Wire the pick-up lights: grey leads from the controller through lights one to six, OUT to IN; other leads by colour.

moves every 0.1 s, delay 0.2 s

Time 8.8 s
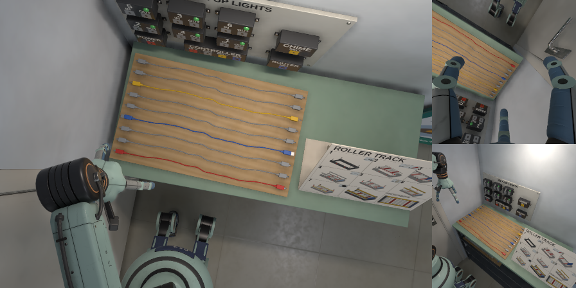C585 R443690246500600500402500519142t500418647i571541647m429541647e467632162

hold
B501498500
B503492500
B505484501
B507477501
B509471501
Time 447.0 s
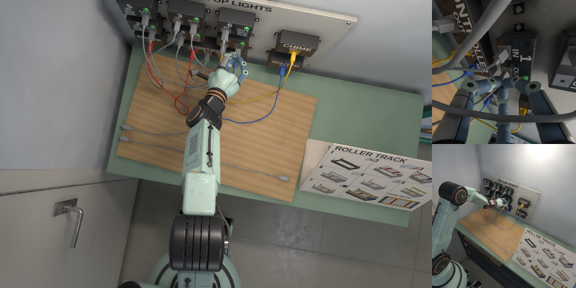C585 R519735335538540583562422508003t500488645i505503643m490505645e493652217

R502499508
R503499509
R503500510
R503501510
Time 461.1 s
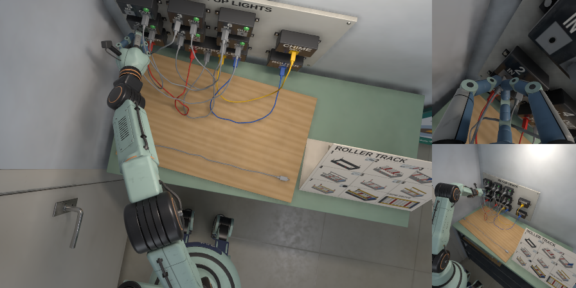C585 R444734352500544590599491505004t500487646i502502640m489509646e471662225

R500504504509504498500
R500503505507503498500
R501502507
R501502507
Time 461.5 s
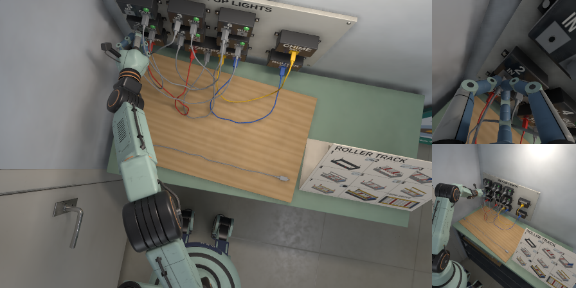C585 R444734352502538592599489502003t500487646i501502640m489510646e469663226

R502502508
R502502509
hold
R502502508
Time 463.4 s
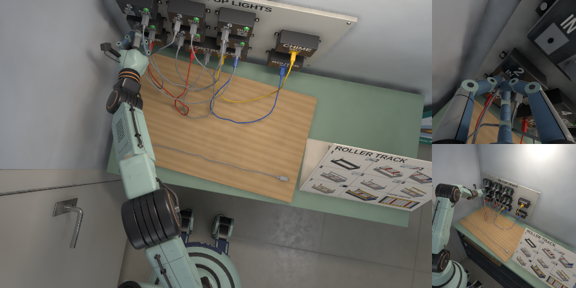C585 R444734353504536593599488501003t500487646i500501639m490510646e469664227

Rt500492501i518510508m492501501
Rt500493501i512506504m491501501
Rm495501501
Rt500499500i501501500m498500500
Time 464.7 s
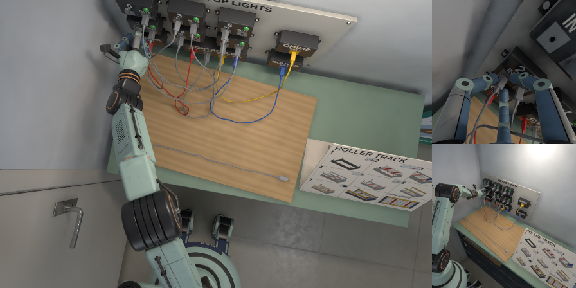C585 R443735351502538592599487503026t500479647i518511647m482511647e469662226

R500501497498499499500
hold
hold
hold
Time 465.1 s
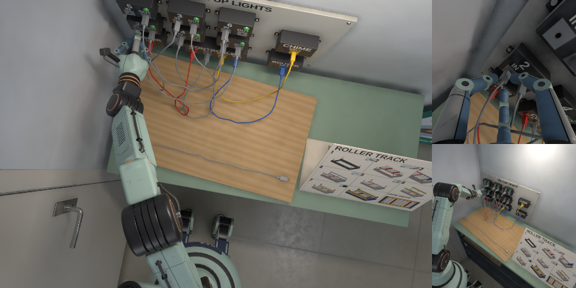C585 R443736349501542591599486506026t500479647i518511647m482511647e470661224

hold
hold
hold
hold
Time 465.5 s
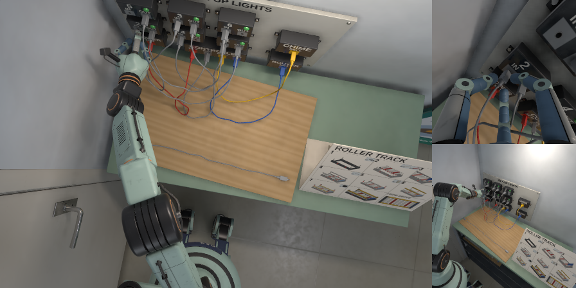C585 R443736349501543590599486506026t500479647i518511647m482511647e470661224

hold
R499500501500500501500t500506500i496497500m504497500
R499500501499501502500
R499500501499501502500t500506500i496497500m504497500
Rt500506500i496497500m505498500
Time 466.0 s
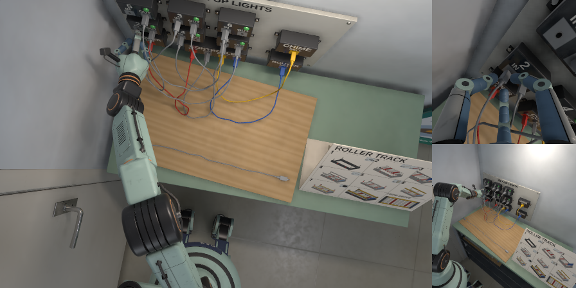C585 R443736349500543590599486506024t500480647i517511647m482510647e470661224

R500500500t500506500i496497500m505498500
Ri495497500m505498500
Rt500502499i498499499m502499499
Rt500507497i492496496m508495496
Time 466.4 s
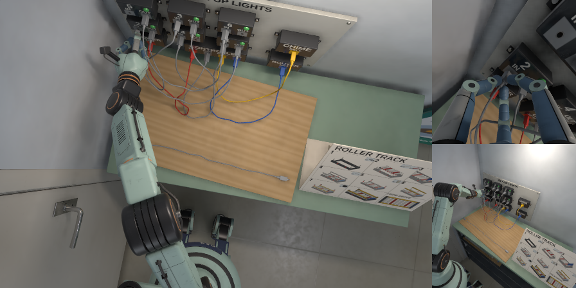C585 R443736349500543590599488505011t500488647i513507647m488507647e470661224

Rt500508496i493496496
Rm508494496
Rt500506497m507495496
Rm508494496
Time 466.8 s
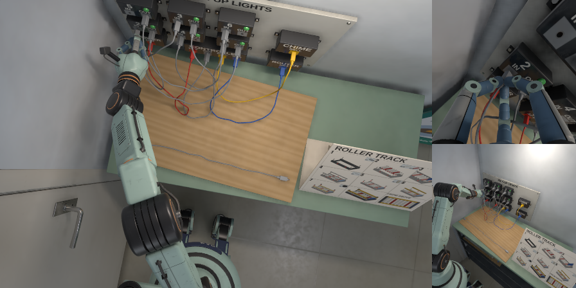C585 R443736349500543590599488505004t500490647i507504645m490507647e470661224

Rt500507497i495497497m509494495
R500498501t500508496i494496496m510493494
R500495502t500507497i496498498m508495496
R500496503t500506497m507495496
R500498504
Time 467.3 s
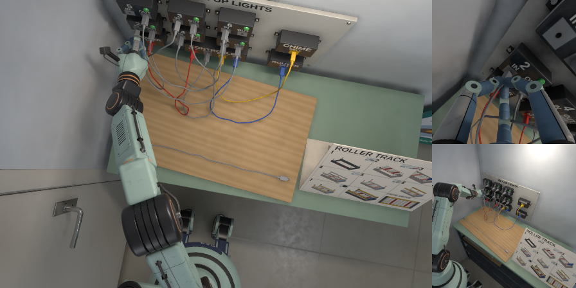C585 R443735349501544590599488505003t500491647i506503644m489506647e470661224

R500500505
R500500506
R501500507
R501500507
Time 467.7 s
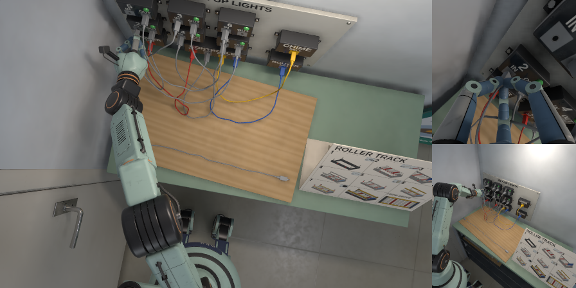C585 R443734349501544590599488505003t500491647i505503644m488506647e470661224

R502500507
hold
hold
R502501506
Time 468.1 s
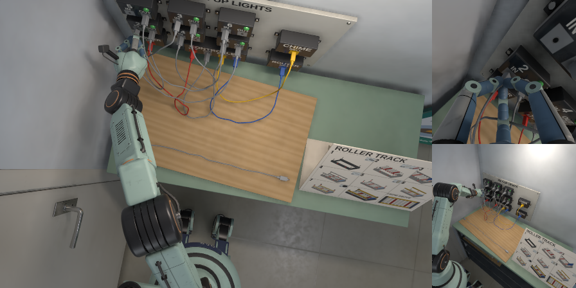C585 R442734349500544590599488505003t500490647i505503644m487505647e470661224

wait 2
R503501506
R504501507
hold
R504501508m510497496
R503502508
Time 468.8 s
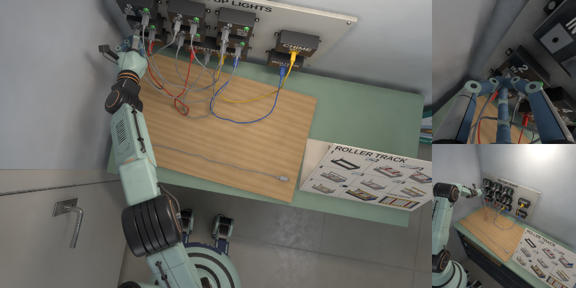C585 R443734350500544590599488506003t500490647i505503644m487505647e470661224

R503500508
R503500509
R503500510
hold
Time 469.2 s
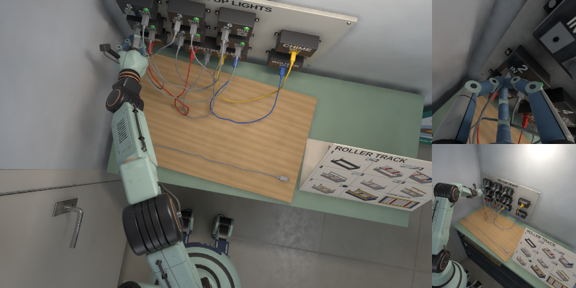C585 R443735350500544590599488506003t500490646i505503644m488506647e470661225

hold
R501500504
R500501499
R499501498
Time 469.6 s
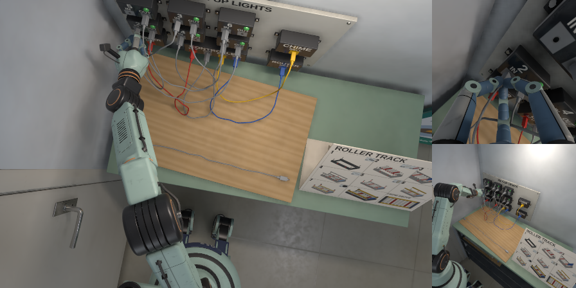C585 R443734350500544590599488506003t500490646i505503644m488506647e470662225

hold
R500500499t500507497i497497498m510495495
Rt500508496i496497497m511494494
Ri495497497
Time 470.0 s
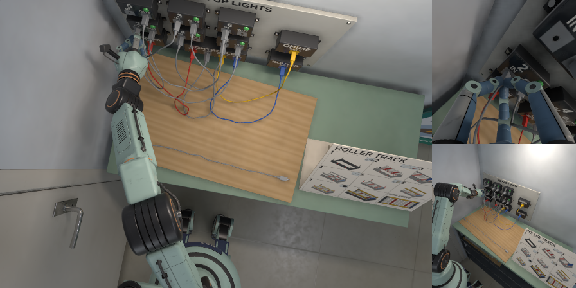C585 R443735350501543590599488505002t500491646i505504644m490506647e470661225

R500500500t500503497i500499499m506496496
Rt500494499i507503501m498500498
R500498497t500489500i513506503m492504500
R500496493t500488501i512507503m491504501
R500493486m492504501
R499492480t500497501m496502501
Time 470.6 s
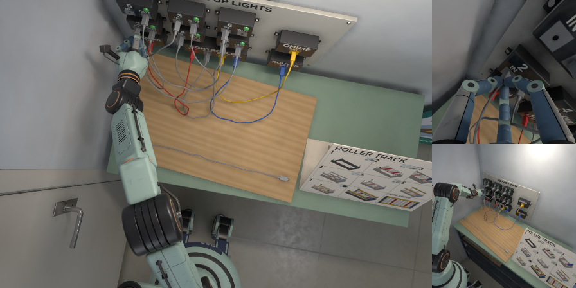C585 R443735350501543590599488505005t500489645i507505644m490507645e470661224

R498490473
R498491468500501500500i501500500
R503495464499505499500
R508499461499510498500
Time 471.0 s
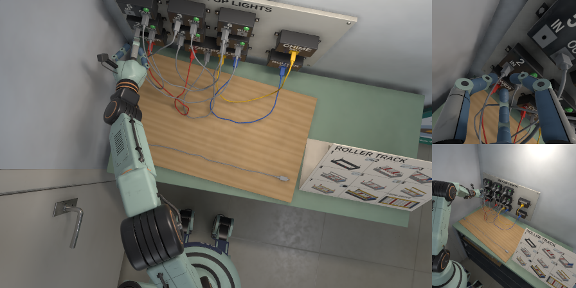C585 R442731341500543590599488505026t500479647i518511647m482511647e471655218

R512501456498513497500
R514502451498515497500
R518503450498516497500
R521505452497516497500
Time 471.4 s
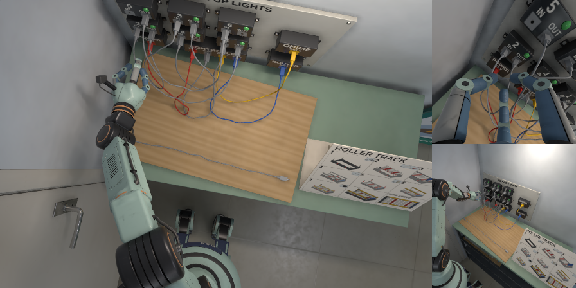C585 R446729324512544589599486493026t500479647i518510647m481511647e472647208

R526508455496517497500
R530510458496518497500
R533512461497517497500
R536514465497517497500
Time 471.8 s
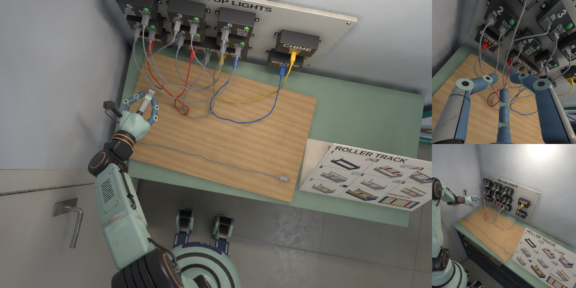C585 R456731302534546582594481472026t500479647i518510647m481511647e472642200

R540515469496517498500
R542516473496517499500
R544518475496517498500
R545519477496516498500
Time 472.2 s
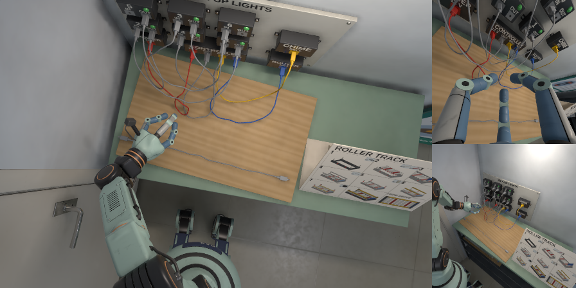C585 R469736288552547571585477453026t500479647i518510647m481511647e473641198

R545518479496516499500
R546518478497516499500
R545518478497515499500
R544518479496515499500
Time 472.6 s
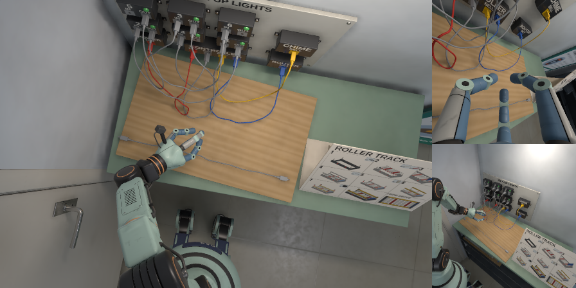C585 R492744276569549553570472434026t500479647i518510647m481511647e476642200

R544518479496515500500
R545518478497515500500
R545517478497515500500
R545517479496515500500
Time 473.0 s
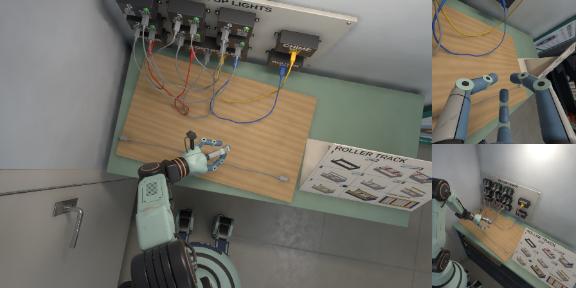C585 R512752266579551533553468422026t500479647i518510647m481511647e479644205

R545518479496515500500
R545518479497515501500
R545518479497515501500
R543518480497514501500
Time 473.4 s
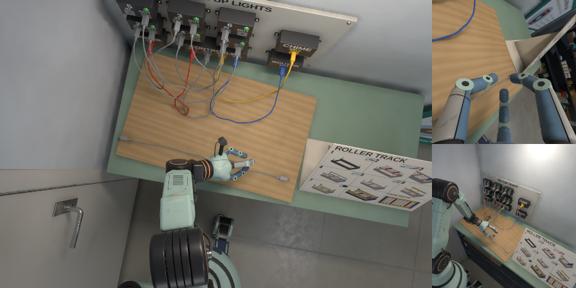C585 R532760256584552512535463414026t500479647i518510647m481511647e486648212

R537520484497513501500
R531521488498511501500
R523521492498509501500
R515517495498507501500
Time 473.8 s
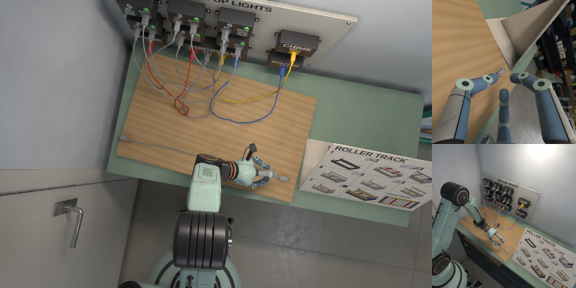C585 R550768247584554491516460410026t500479647i518510647m481511647e495654219

R507510498499504500500
R502503500
hold
hold
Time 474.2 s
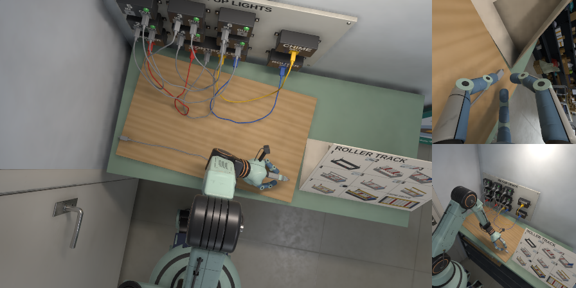C585 R558776244582554481507458410026t500479647i518510647m481511647e501660225

hold
hold
R507504498
R514508496
R515511496
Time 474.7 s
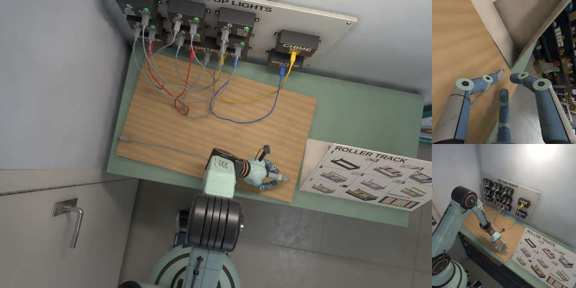C585 R558776244582554481507458410026t500479647i518510647m481511647e501660225

R511511498501499501500
R507510498
R504507499500500500500
R501504500
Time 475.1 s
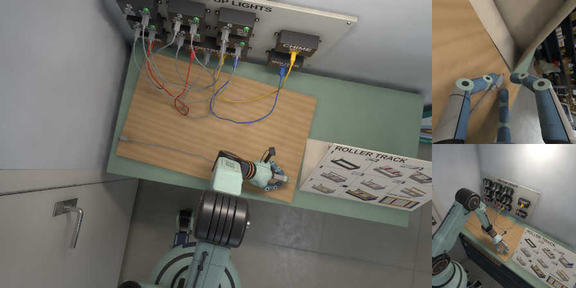C585 R563780242582555481507458409026t500479647i518510647m481511647e505663227

Rm500499500
Rt500499500
hold
Rt500505500i496498500m504496500
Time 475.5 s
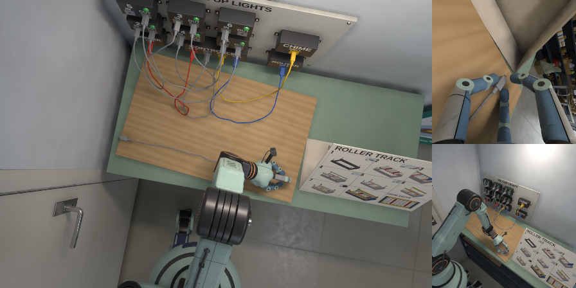C585 R564782242582555482507458409025t500480646i518510647m482511647e506664228

hold
Ri496498500m504496500
Rt500504500i495497500m505497500
Rt500503499i496498499m504497498
Rt500510495i489494494m512492493
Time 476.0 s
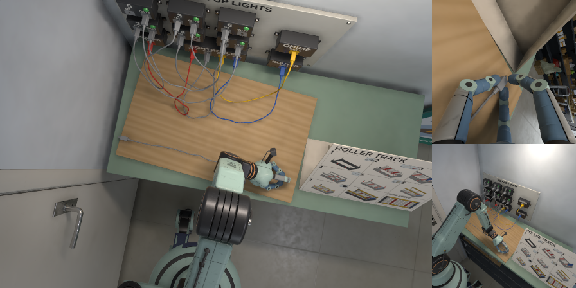C585 R564782242582555481507458409017t500484647i515509647m485509647e506664228

Rt500515491i483490488m519488486
Rt500517491i483490488m520486486
R500499500i489494493m518484487
R499494500t500514493i496498498m514485490
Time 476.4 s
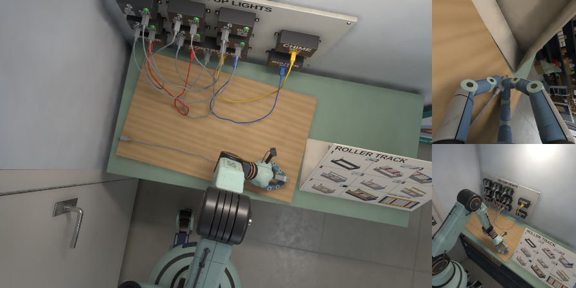C585 R564782242582555481507458409006t500487646i505503642m489510646e506664228

R498488501t500512494i501501501m510486492
R496480503500499500500m510485492
R494472506500498500500m509484492
R491465511498493499500
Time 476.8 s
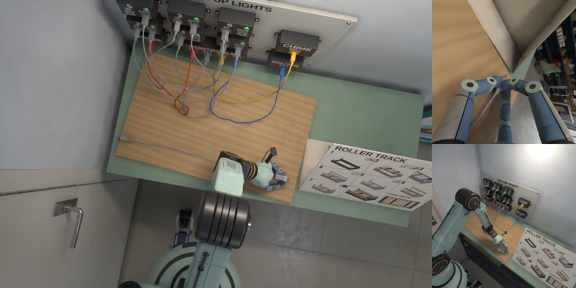C585 R564778243582555482508458409004t500486646i502501640m491510646e505662226

R489460517497488499500
R486457522497485498500i499500500m509482491
R482458524497484498500t500513493
R477462527497484498500t500515492i497499499m510481490
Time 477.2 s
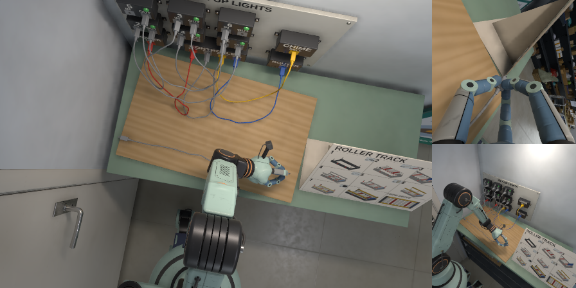C585 R559762249584554491519456412004t500486646i503502640m490510646e500652217

R473467529497484498500m510480490
R468472530497484498500t500516491i497498498m512479488
R464476529497485498500t500517491i496498498
R462479529497485498500t500518490i495498498m514478487
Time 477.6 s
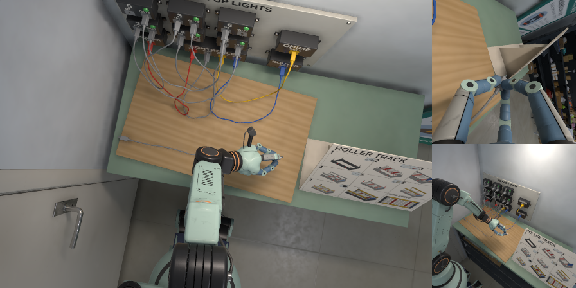C585 R549746261585551509538451422004t500486646i502501640m490509646e493644205

R461481530498484497500i496498498m514478486
R460482530498485497500t500517490
R460483529498486498500i497499498m514478486
R460485529498485498500
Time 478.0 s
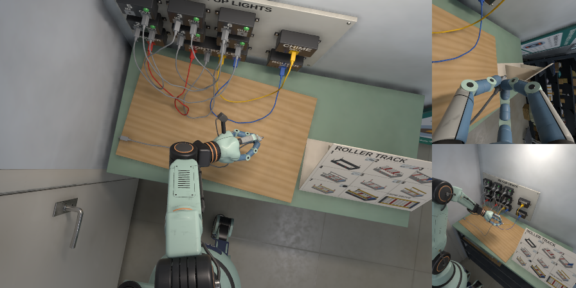C585 R531737275583549527553446434003t500486646i501501640m489509646e488641200

R459487528498484497500
R457490527498484497500i498500499m513477486
R456493527499484497500
R455497526499483497500
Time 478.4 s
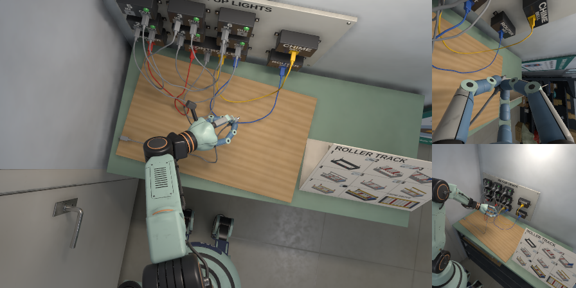C585 R513730288577547543564442450003t500486646i501501640m489509646e484641200

R454500525499483497500
R455501526499483497500
R459503529499483497500
R470505537499482496500
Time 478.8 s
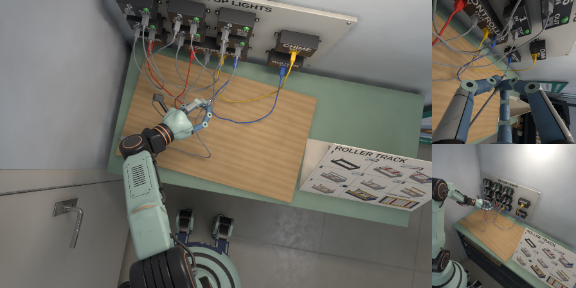C585 R493729300567544560571438467003t500486646i501501640m489508646e479643202

R484507544500482496500t500518490i499500500
R498507549500483497500
R508507550500484497500
R512506545500485497500
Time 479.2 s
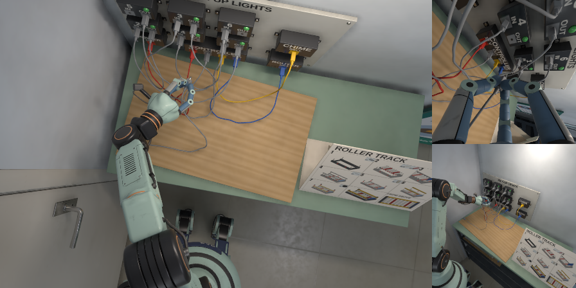C585 R481732317552542575573433487003t500486646i501501640m489508646e475647209

R511505540501487497500
R509503531501490498500
R507502523500493499500
R505501513500496499500i500500501m514478486
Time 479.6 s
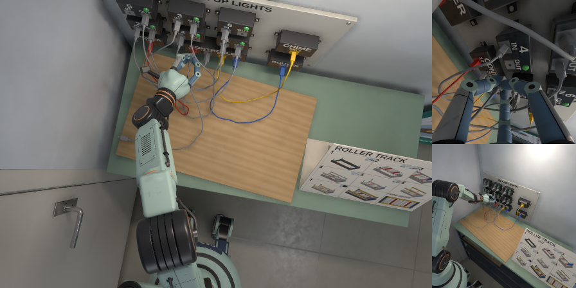C585 R484734336537540584571430502003t500486646i501501641m489508646e478653218

hold
hold
hold
Rt500518491i491495492m520487486
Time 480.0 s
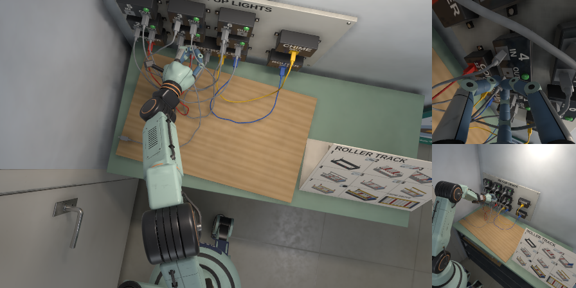C585 R485735341534540585570429505003t500486646i502501641m489508646e480655221

hold
R501499502498500501500
R501497504496499501500t500515493i494496496m516486490
R501497505496499501500t500512494i497498498m512488492
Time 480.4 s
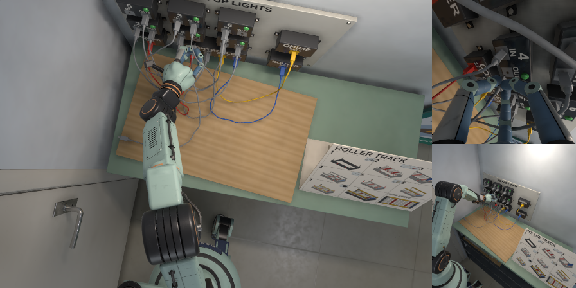C585 R486735341534540585570429506003t500487646i502501641m490510646e480655221

R502498505497500501500
R502500505t500511495i498498499m512488493
R501500504i499499499m511489493
R500500503t500510496i499499500m510489494
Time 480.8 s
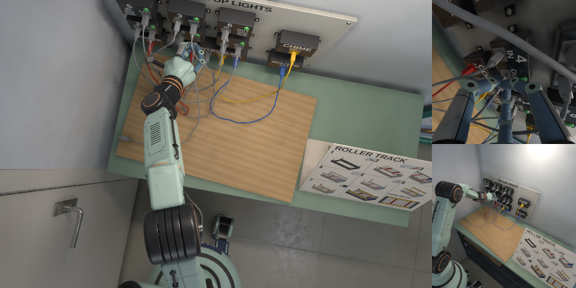C585 R486734343533545583571431509004t500487646i502502641m491511646e481655221

R501500503t500510495
hold
Rt500510495
Rt500509496i500500501m508490495
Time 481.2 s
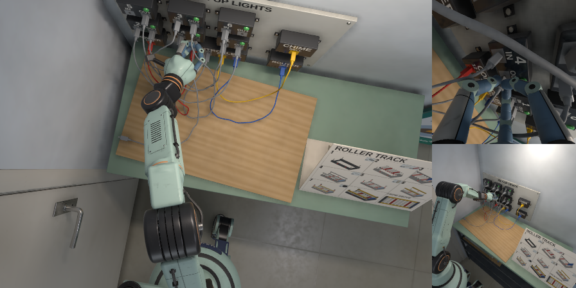C585 R486734344533545583571431510004t500487647i502501641m491511646e481656221

Rt500508496i501501501m507491495
R500501502t500507497i502501501m506491496
R500502504i503501501m505492496
R501502505500501500500t500506497i503501501m504492497
R501502506i502501501
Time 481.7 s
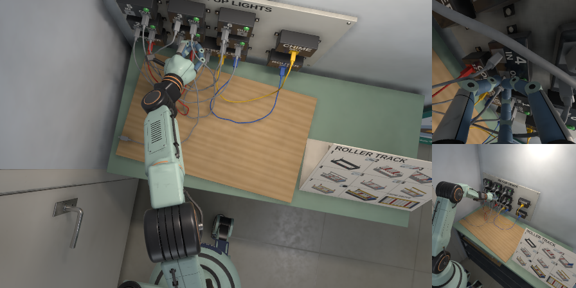C585 R486734344533545583571431510005t500486647i504502642m491511646e481656222

R501502506t500507497i500501500m505491496
R501501505t500509496i497499499m508490495
R502501505t500511495i495497497m510489493
R502501505t500512495i495497497m511488493
